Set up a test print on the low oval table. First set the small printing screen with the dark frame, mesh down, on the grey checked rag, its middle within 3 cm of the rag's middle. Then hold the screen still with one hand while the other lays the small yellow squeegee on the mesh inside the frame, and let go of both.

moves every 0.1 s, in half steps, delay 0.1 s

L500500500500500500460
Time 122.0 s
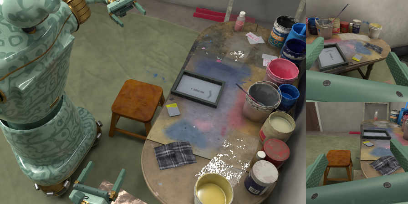C552 R460706341535507593591475467110e370705306 L474687506562507422421509439110e372683526

L506504498501498502460
R498498501 L518510495503496505460
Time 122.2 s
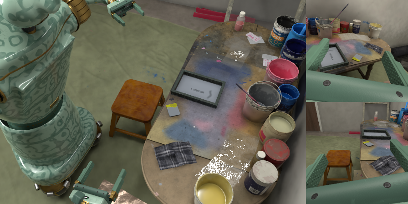C552 R460706341535507593591475467110e370705306 L474687506562507422421509439093e372683526

L538522489505492508474
L560536482509488513500
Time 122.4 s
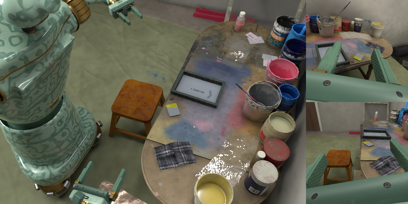C552 R460706341535507593591475467110e370705306 L476688506563509422422508438053e373683527

L577546475510484519500
L583550474512480521500
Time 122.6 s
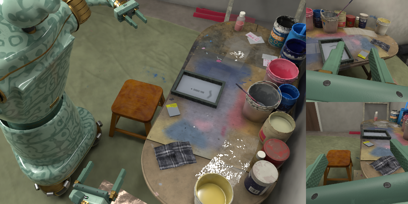C552 R460706341535507593591475467110e370705306 L482692504565514425424506435044e376684529

L586554474514478522500
L589556475514478522500
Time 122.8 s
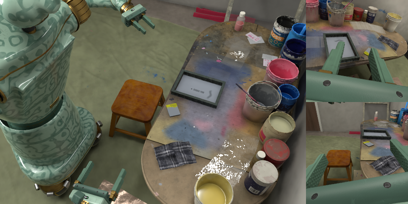C552 R460706341535507593591475467110e370705306 L493698500569524432429502429044e382683534

L590556477514480522500e608432573
L586556482514478522500
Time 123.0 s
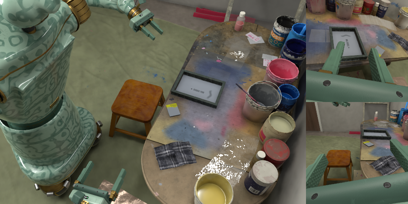C552 R460706341535508593591475467110e370705306 L503705497571533438435500424044e391680540

L569546485512482518500
L542528487507490510500
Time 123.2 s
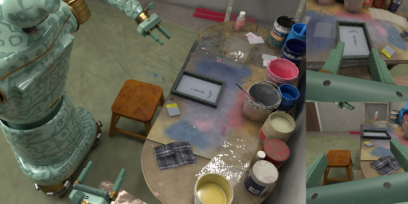C552 R460705341535508593591475467110e370705306 L512710495573542445440500420044e404670548

L520516487502496506500e571438513
Re500498500 L513512487502498506500e538486504
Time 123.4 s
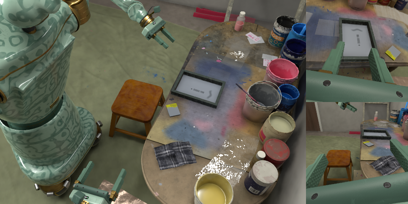C552 R460706341535507593591475467110e370705306 L516712494573545448442499419044e416660552

L518514495503494505500e518524498
L522512500505492504500e511538495
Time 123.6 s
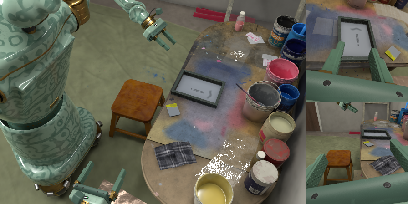C552 R460706341535507593591475467110e370705306 L518714492572547448442498419044e420658552

L523512499505492504500e511540495
L522512497503494505500
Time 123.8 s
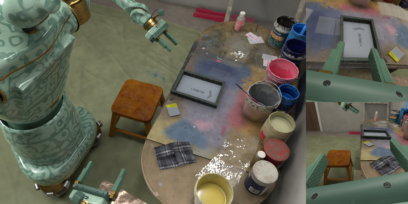C552 R460706341535507593591475467110e370705306 L519715492572548450444499417044e421661552

L521514496504494507500
L542530487508490512500
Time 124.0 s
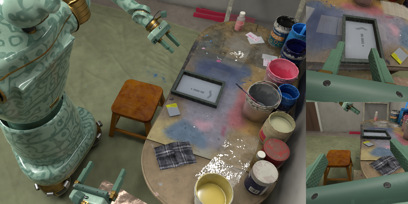C552 R460705341535508593591475467110e370705306 L522717492573550453446499416044e423665551

L568548479511484517500
L578554477512484518500
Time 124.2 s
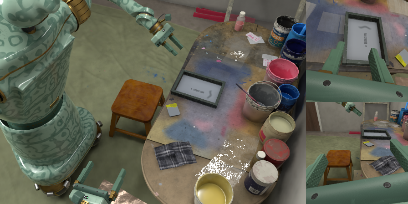C552 R460705341535508593591475467110e370705306 L526720491572554456449499414044e427670550

L577554478512484518500
L566550483509488513500
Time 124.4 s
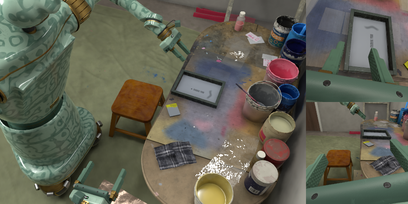C552 R460706341535508593591475467110e370705306 L537728487570562464455499410044e438674548

L556542490506492506500e570508471
L547538488504496502500e538546468
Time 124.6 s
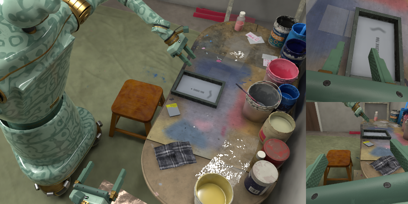C552 R460706341535508593591475467110e370705306 L543733485569566469459500409044e450672544

L536532486e521556470
L523526487
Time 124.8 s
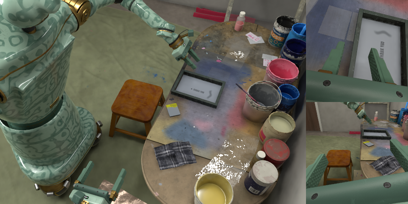C552 R460706341535508593591475468110e370705306 L548737484569567471461500408044e454677541

L510516493
hold
